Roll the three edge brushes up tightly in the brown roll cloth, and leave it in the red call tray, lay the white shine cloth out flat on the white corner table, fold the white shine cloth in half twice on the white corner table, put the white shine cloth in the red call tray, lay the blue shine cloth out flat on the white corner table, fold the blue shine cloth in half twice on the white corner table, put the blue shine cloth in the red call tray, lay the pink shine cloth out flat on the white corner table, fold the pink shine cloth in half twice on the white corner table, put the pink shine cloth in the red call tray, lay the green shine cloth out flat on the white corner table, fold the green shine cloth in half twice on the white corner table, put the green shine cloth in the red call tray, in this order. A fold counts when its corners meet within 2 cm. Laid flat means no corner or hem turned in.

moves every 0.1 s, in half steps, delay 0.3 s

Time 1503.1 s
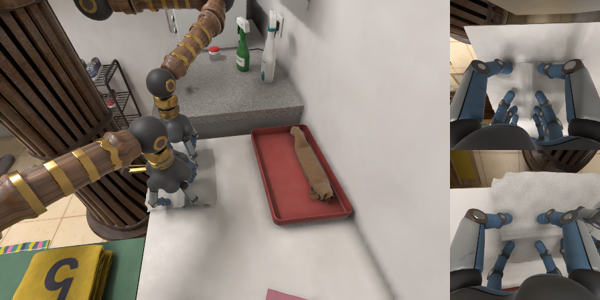C547 R458642337499599513565491576077t500451678i548500678m500548678r450501678e388549255 L455642372502599487565509576077t500549678i548500678m500452679r452500678e494540471

hold
Lm500501500
Lr501500500
hold
L496502502
L496498504t500502500i503500500m500498500r498500500
L496492504t500503500i503500501m500496500r496500501
L498486504t500499500i501500500m500500501r499500500
L498482504500500500500t500493500i494500500m500505500r506500500
L494478506502500498500t500490500i489500500m500505500r510500500
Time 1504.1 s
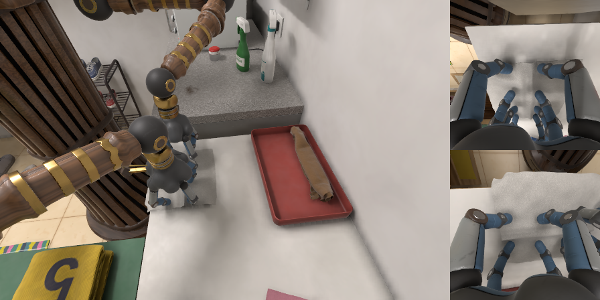C547 R458642337499599513565491576077t500451678i548500678m500548678r450501678e388549255 L454642372501599487565509576078t500549679i549500678m500452679r452500678e494540472

L491476507502500494500t500495500i494500500m500506500r504500500
L489476507501498492500t500496500i495500500m500505500r504500500
L485480509503498490500t500499500m500502500
R496504504498498500500 L483486509505500490500t500491497i487500496m500512496r513500496
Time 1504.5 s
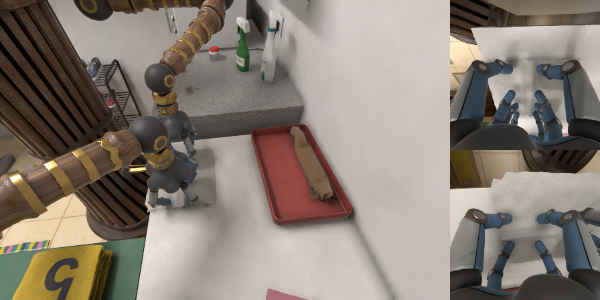C547 R458642337499599513565491576077t500451678i548500678m500548678r450501678e388549255 L454637373502599487565508576068t500542679i543500679m500455679r457500679e494537472

R498504504494498500500 L481492510505500490500t500498500i498500500m500503500r502500500
R498504504492500501500 L481498510505498488500t500494501i495500501m500507501r505500501
R498504504492500501500 L475500510505498486500t500493502i494500502m500507502r506500502
R498504506492500501500 L473500508505500486500t500495498i492500498m500508497r507500498e496488448
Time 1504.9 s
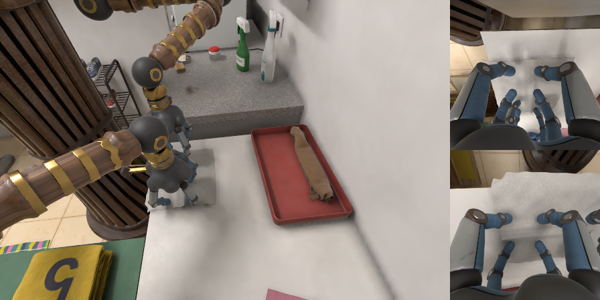C547 R458642337499599511564492576077t500451678i548500678m500548678r450500678e390548255 L451634374510599490564502576055t500537677i536500677m500463677r464500677e494533467

R496504504492500501500 L469500509505500486500t500487494i479500491m500520491r520500491e493488442
R496504504494500498500 L467502509507498483500t500498500i498500500m500502500r503500500e491494437
R496504504494500500500 L465504509507498483500t500497500i497500500m500503500r503500500e486502431
R496504504496500500500 L466500507507498483500t500493497i492500496m500509496r508500496
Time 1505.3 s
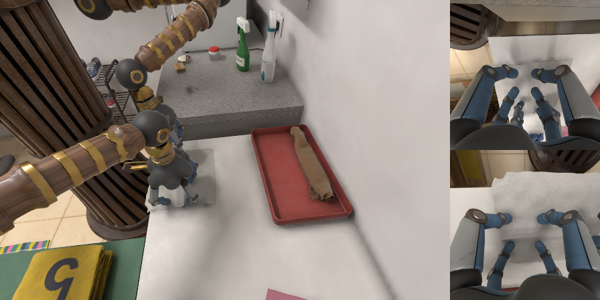C547 R458642337499600505564497577078t500450678i548500678m500548678r450500678e394545257 L446633376520598493563492577040t500530678i530500678m500471677r470500677e493530456

R498504506i502500501m500502501r499499501 L469500509507498483500t500501500i502500501m500498501r498500501
R499502508 L469504509507498485500t500497499i495500498m500505498r505500498
R497502508t500494501i508500501m500508501r494500501 L472502506505500488500t500507504i510500505m500490505r491500505
R497504508i506500500m500506500r495500500 L476500506503500488500t500501501i501500501m500499501r498500501
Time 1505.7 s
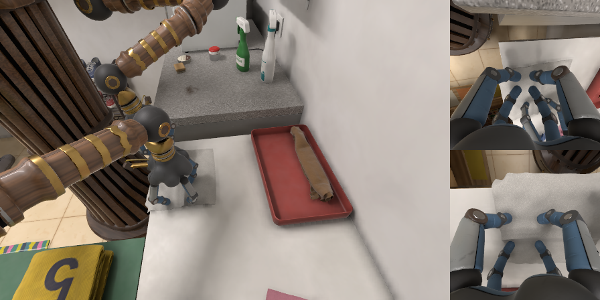C547 R458643337500600500564500577078t500450678i548500678m500548678r450500678e396546258 L439634378532595498561481577022t500522675i520500674m500481674r480500673e490531440

R499504508t500494500i508500500m500508500r494501500 L482500505503498490500t500505503i507500504m500493504r493500504
R499504508t500493500i507500500m500507500r493501500 L488500505m500496502
Rt500492500i508500500m500509500r491501501e506498504 L494500502502500498500t500502501
R498502506t500491501i508501501m501510501r491500501 L496500502
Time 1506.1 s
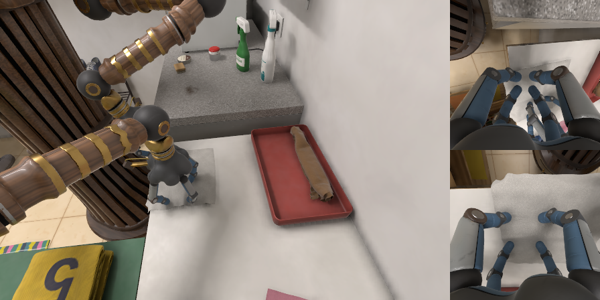C547 R458643339500600501564500577086t500447679i553500679m500553679r447500678e397546259 L434634379541591501558473577031t500526677i524500677m500476677r475500677e486532429

R498502506t500490501i511501501r488500501
R498502506t500492501
R498502506t500488500i514501500m501511500r485500501
R498502506t500491500i510502500m500504500r488501501
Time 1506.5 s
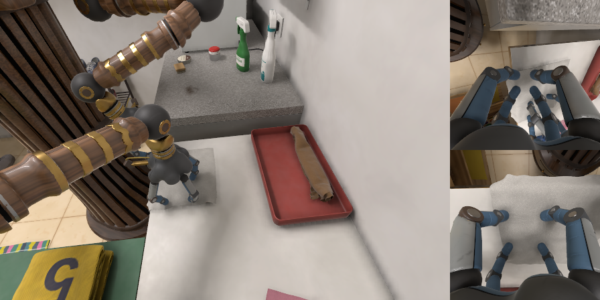C547 R458643339500600500564500577100t500440678i558499678m500559678r442500678e398545259 L433635379543590503557471577037t500529679i528500679m500472679r471500679e485533427

R498502506t500487500i514501500m500509500r482502501
R498504506t500494500i505500500m500508500r485501500
Rt500495500i503500500m500512500r483501500
R498502504i502500500m500510500
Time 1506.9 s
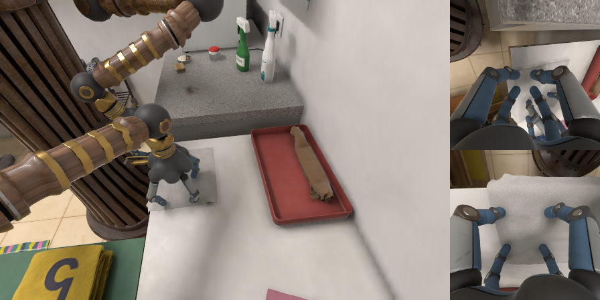C547 R458643340500600501564499577116t500430679i570501679m500565679r433499678e398545259 L433635379543590503557471577037t500529679i528500679m500472679r471500679e485533427

Rm500505500
Rt500500501i499500500m501499500r497501500
Rt500507500i491500500m501488500r512500500
Rt500515499i482500498m501478498r523500499
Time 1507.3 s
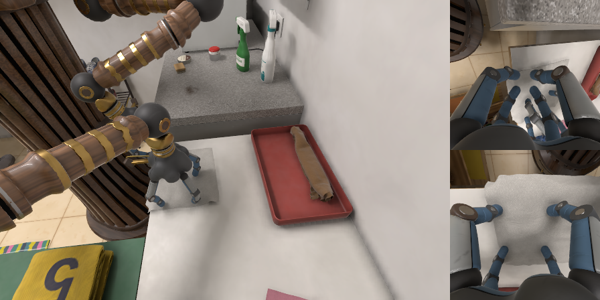C547 R457643341500600501564499577131t500425679i572500678m499575679r423500678e398545259 L433635379543590503557471577037t500529679i528500679m500472679r471500679e485533427

Rt500521497i474500496m500472496r531499496
Rt500516498i481500497r523500497
Rt500511499i489500499m500489499r512500499
Rt500506501i497500501
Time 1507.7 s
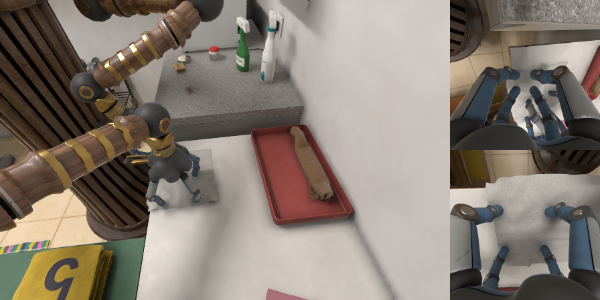C547 R458643341500600501564500577107t500434678i560500678m500561678r436500678e399545259 L433635379543590503557471577037t500529679i528500679m500472679r471500679e485533427

R500500504500500500500i500500502m500500502r500500502
Ri501500502m500501502r499500502
Rt500501501
Ri501500501m500501501r499500501
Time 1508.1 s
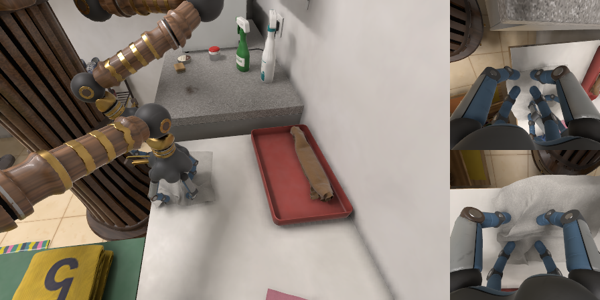C547 R457643341499600501564500577077t500449677i545500676m500546676r453500676e399546260 L433635379543590503557471577037t500529679i528500679m500472679r471500679e485533427

Rm500502501
hold
Ri501500501r498500501e496506498 Le500494500
R498498502t500500501
R498492502m500502501 L498502502
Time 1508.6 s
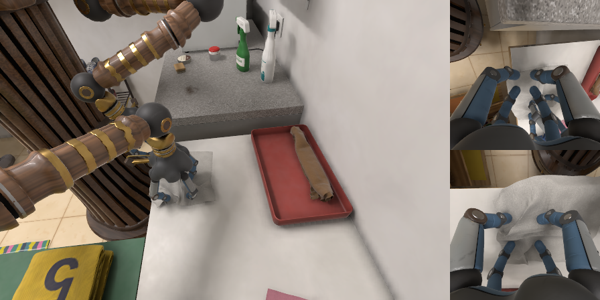C547 R458643341499600500564500577077t500450678i547500678m500546678r452500678e399545260 L433635379543590503557471577037t500529679i528500679m500472679r471500679e485533427

R498484502e498486500 L498502502e500496500
R500472502m500500501e500474500 Le500490498
R498466502t500495500i507500500m500507500r494500500e500468500 Le500488498
R498466502t500489500i513500500m500513500r488500500e500468500 Le500492498
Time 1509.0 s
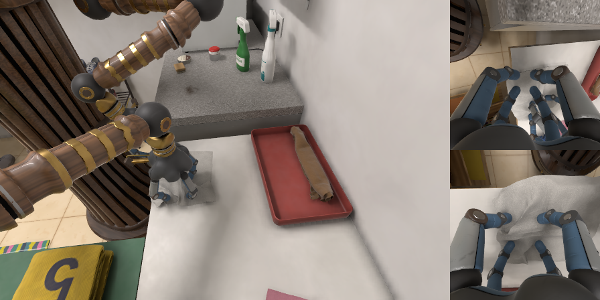C547 R458642341499600501564500577079t500450679i548500679m500548678r451500679e399544260 L433635379543590503557471577037t500529679i528500679m500472679r471500679e485532426

R500462502t500485500i518500500m500517500r484500500e500466500 Le500488498
R498464502t500483500i518500500m500518500r482500500e500468500 Le500488498
R498466502e500470500 Le500490500
R498470502t500494500r493500500e502474500 L498498502e498492502
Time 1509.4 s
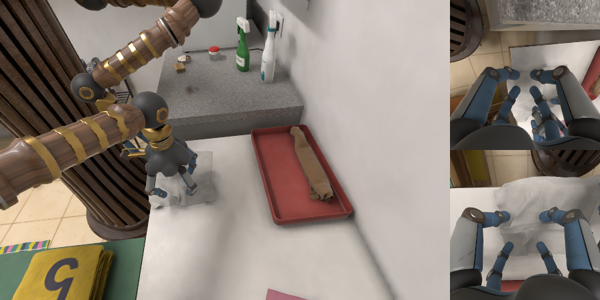C547 R458634341500600501564500577100t500440679i559500679m500559679r441500679e399536260 L433635379543590503557471577037t500529679i528500679m500472679r471500679e484529425

R500478502e502480502 L498496502e500490500
R498488502
hold
hold
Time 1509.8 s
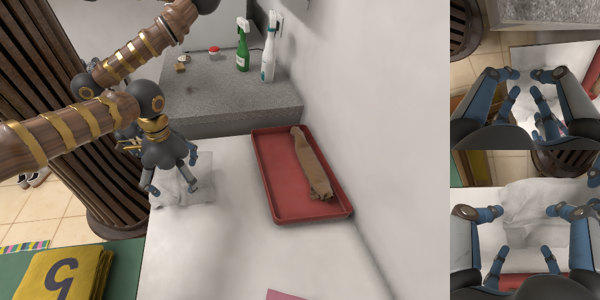C547 R458628341499600501564500577123t500429679i571500679m500571679r429500679e399530260 L433635379543590503557470577037t500529679i528500679m500472679r471500679e484527424

hold
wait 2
Re496520500
Re488546499
Re484558499
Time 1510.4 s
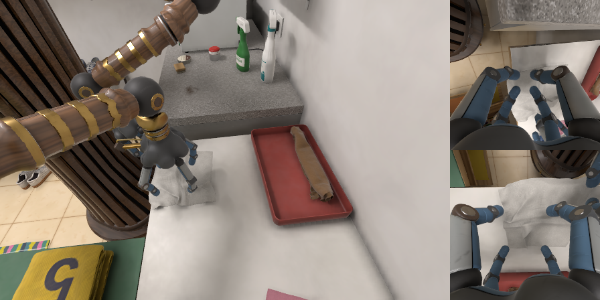C547 R457627341499600501564500577123t500429679i571500679m500571679r429500679e398530259 L433635379543590503557471577037t500529679i528500679m500472679r471500679e484527424

Re486554501
Re488554505
Re490544505
hold
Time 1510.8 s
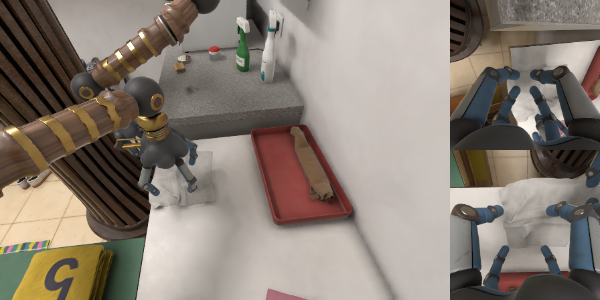C547 R457627341499600501564500577123t500429679i571500679m500571679r429500679e395540259 L433635379543590503557471577037t500529679i528500679m500472679r471500679e484527424

hold
Rt500501500i499500500m500499500r501500500 Li501500500m500499500
R494500500502498496500t500506500i494500500m500494500r506500500 L496500500500500498500t500506500i507500500m500493500r494500500
R488500497503498492500t500512500i488500500m500488500r512500500 L492500499498500494500t500511500i512500500m500489500r489500500
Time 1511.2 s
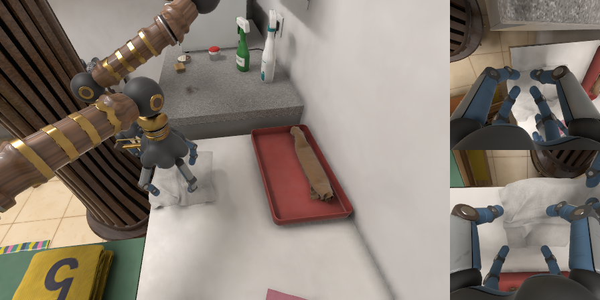C547 R457627341499600501564500577123t500429679i571500679m500571679r429500679e394546259 L433635379543590503557471577037t500529679i528500679m500472679r471500679e484527424

R483502493503500488500t500512500i488500500m500488500r512500500 L486500499497502492500
R481502491505498486500t500512500i488500500m500488500r512500500 L484500499499502492500
R479502492507498483500t500512500i488500500m500488500r512500500 L484500497499502490500
R475502492507498483500t500512500i488500500m500488500r512500500 L484502497497502490500
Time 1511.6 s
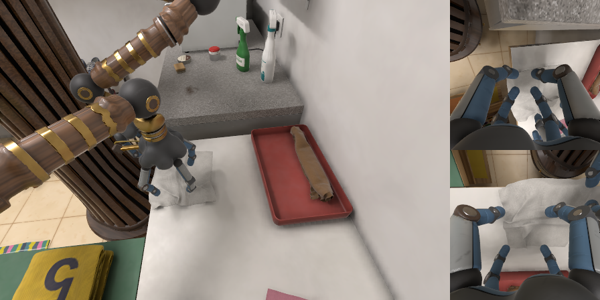C547 R456628340504600503563496577107t500437679i564500679m500564679r436500679e388547257 L432635379545589502557470577052t500536679i536500679m500464679r465500679e482528421

R473504490507498481500t500503499i496500499m500496499r504500499 L482502497497502488500
R475506490506498479500t500509497i486500496m500487496r514500496 L482502497497502488500
R473506490506498479500t500502500i497500500m500496500r504500500 L482502495497502488500
R471506492507498481500t500506499i492500499m500492499r508500499 L484502495497502490500
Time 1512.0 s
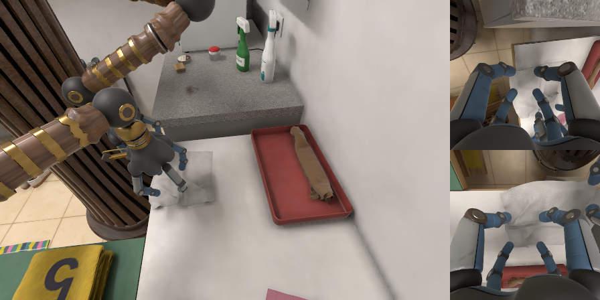C547 R452629338516598507561484578079t500452679i550500679m500550679r450500679e373550252 L429635378551586500555467576059t500540679i540500679m500461679r461500679e478531413

R472506496507498481500t500498502i503500502m500503502r497500502 L488502495499502490500
R476506498507498481500t500503499i495500499m500496499r504500499 L490502495499502490500
R476508498507498481500t500498501i503500501m500503501r497500501 L490504495497502492500
R472510498507496481500 L490504495497502492500e480502474
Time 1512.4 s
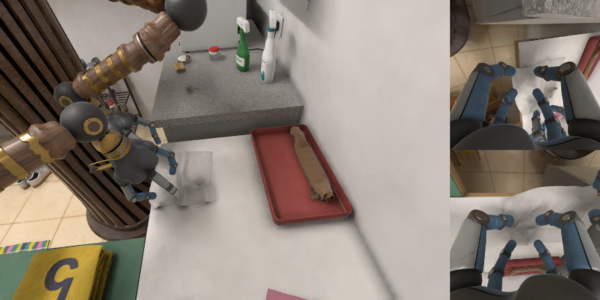C547 R447630335530594513556472578067t500456678i543500678m500543677r457500678e354555250 L426636376558581498554464576059t500540679i540500679m500461679r460500679e473534406

R470512498508496479500 L492504495499502492500e476498470
R470514496508498479500 L491506493499502492500e471494466
R470516498508498479500 L493508491497500492500e469490464
R470518500508498479500 L493506491497500492500e471488466
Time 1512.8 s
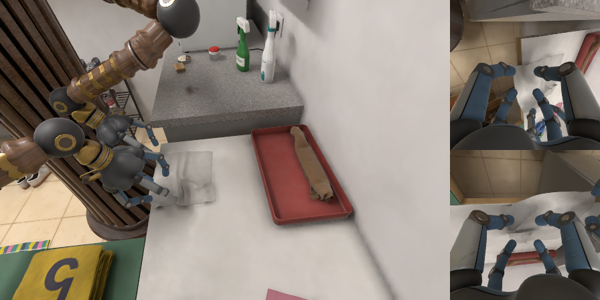C547 R442632335543588518549460577070t500455679i544500678m500545678r456500678e333560251 L424636374563577496553461576059t500540679i540500679m500461679r460500679e468535400

R470518498508498479500 L493508493499502492500e474498472
R472518498506498479500 L495508490499502492500e480506480
R476518498505498484500e435496521 L495508492e485510485
R480518500505498488500e459486509 L496510494498500496500
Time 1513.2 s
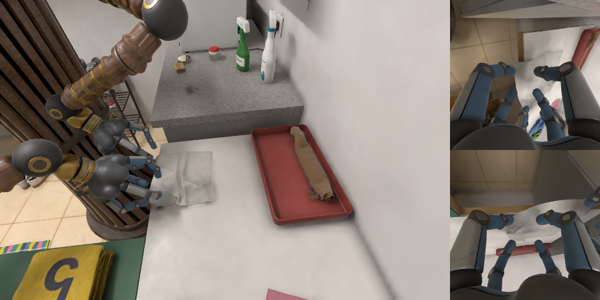C547 R436636334556579525541448575071t500454679i545500679m500545678r455500678e311564258 L423638372568573495551459576059t500540679i540500679m500461679r460500679e461534392

R486516501503498490500e476484504 L498510496498502496500
R490514501504498494500e490488501 L498508498
R496512502502500498500e500494498 L500508500
R500512504e506504500 L502510500
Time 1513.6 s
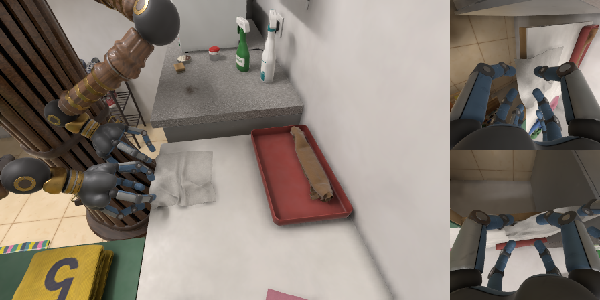C547 R431640334565571528533440573071t500454679i545500679m500545678r455500678e300563262 L422640370571570493549457576059t500540679i540500679m500461679r460500679e458536390

R504510506 L504510502
R506510504 L506512502
R508508503 L506510502
R508506505 L506508504
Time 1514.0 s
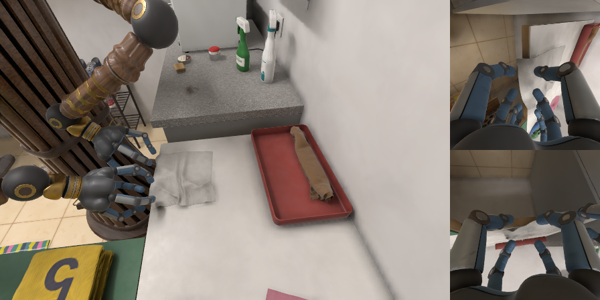C547 R431643334566569529532439572071t500454679i545500679m500545678r455500678e300564262 L422643369571570493550457575059t500540679i540500679m500461679r460500679e458537390

R508504505 L510506505
R508504503 L516506503
R508504503 L520504502
R508504503 L520502504
